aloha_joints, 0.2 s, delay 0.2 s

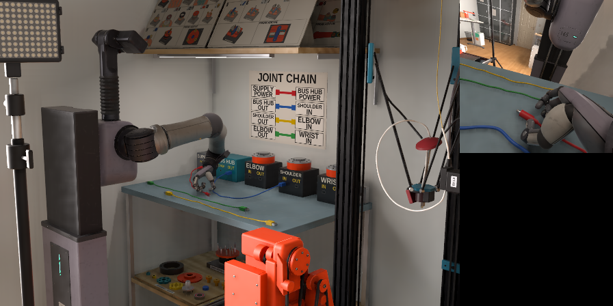R joints 103 10 50 71 140 103 73, 413 -82 873, -15 -53 -84, -96 28 0, 14, tips 14 21 91, 14 58 92, 5 36 62, -8 34 55. Torso joints 732. Base. Camera -1001 -1725 1401, 67 72 -17, 73 -68 0
[1.796, 0.174, 0.864, 1.245, 2.436, 1.799, 1.276, 0.17, 0.014, 0.021, 0.091, 0.014, 0.058, 0.092, 0.005, 0.036, 0.062, -0.008, 0.034, 0.055, 0.732, 0.000, 0.000, 0.000]

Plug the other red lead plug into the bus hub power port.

[1.776, 0.187, 0.848, 1.253, 2.417, 1.770, 1.273, 0.17, 0.014, 0.021, 0.091, 0.014, 0.058, 0.092, 0.005, 0.036, 0.062, -0.008, 0.034, 0.055, 0.732, 0.000, 0.000, 0.000]
